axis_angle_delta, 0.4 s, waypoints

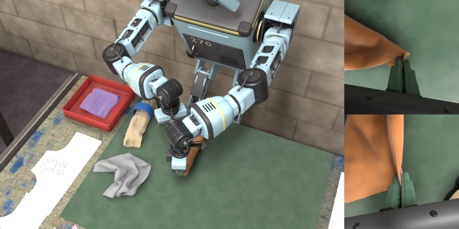R 521 7 896, 7 4 -100, 72 -70 3, 3. L 667 114 902, -1 0 -100, 93 37 -1, 2. Base. Camera 1406 489 2158, -58 -31 -75, -44 90 -3

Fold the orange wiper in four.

right position: -0.2 0.1 -0.9; rotation: -0.89 -0.44 0.10 4.3; gripper: 0.1
left position: 0.6 -0.6 -1.4; rotation: 0.79 -0.15 0.60 0.1; gripper: 0.0
base: 0.0 0.0 0.0
